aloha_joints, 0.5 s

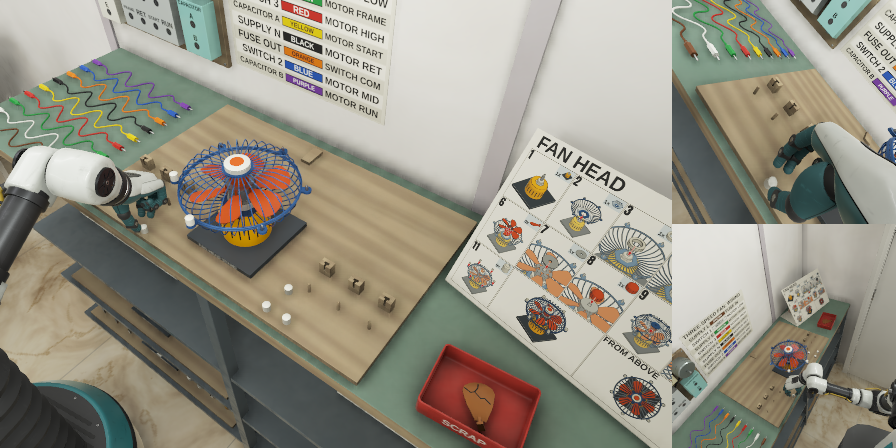R joints -7 22 117 26 -72 -5, 407 -283 46, 0 1 -100, 97 26 0, 22, tips 15 28 124, 24 65 126, 6 66 125, -10 40 66, -21 39 60. Torso joints 450. Base. Camera -34 -890 731, 62 29 -72, 44 -90 1
[-0.114, 0.382, 2.047, 0.459, -1.254, -0.081, 0.23, 0.015, 0.028, 0.124, 0.024, 0.065, 0.126, 0.006, 0.066, 0.125, -0.010, 0.040, 0.066, -0.021, 0.039, 0.060, 0.450, 0.000, 0.000, 0.000]

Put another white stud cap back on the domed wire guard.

[-0.133, 0.357, 2.010, 0.438, -1.204, -0.107, 0.21, 0.015, 0.029, 0.124, 0.024, 0.065, 0.125, 0.006, 0.064, 0.124, -0.010, 0.040, 0.067, -0.021, 0.039, 0.060, 0.450, 0.000, 0.000, 0.000]
